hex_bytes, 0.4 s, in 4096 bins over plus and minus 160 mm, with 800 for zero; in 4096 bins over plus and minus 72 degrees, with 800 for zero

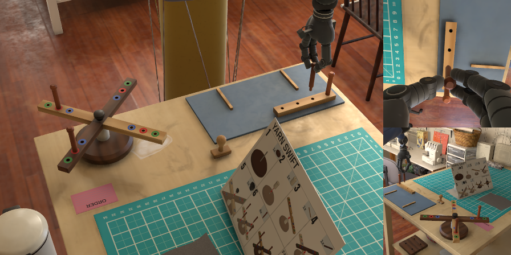R 380 1079 1435, 1 100 -1, -40 1 92, 8, tips 0 -15 176, 15 14 177, -15 16 177. Base. Camera 2163, -1 69 73, 100 2 0

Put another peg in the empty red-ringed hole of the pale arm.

BAE807657800800800FFF800800800800800800800800800800800800
